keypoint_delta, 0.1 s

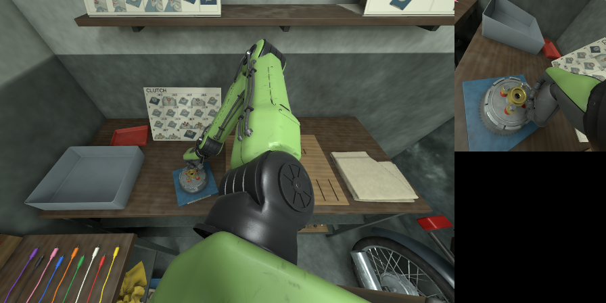R -150 605 373, 3 100 -5, -89 5 45, 0, tips 17 35 106, 19 55 108, 7 44 63, -10 42 56. Base. Head -66 52. Camera 699, 0 79 61, 100 0 0

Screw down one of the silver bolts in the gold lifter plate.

R499500499503500500506501505t501505497i501494497m500500500r500501499 B500500500
